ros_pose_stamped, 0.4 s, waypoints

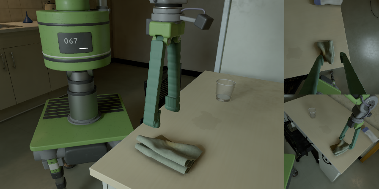R 771 222 903, 0 0 -100, 65 -76 0, 80. Camera 1231 52 1157, -89 22 -39, 24 97 1
pose: {position: {x: 0.7708, y: 0.2222, z: 0.9031}, orientation: {x: -0.938, y: -0.345, z: 0.000, w: 0.001}}
gripper: {position: 0.0800}

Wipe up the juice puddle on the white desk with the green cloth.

finished: true
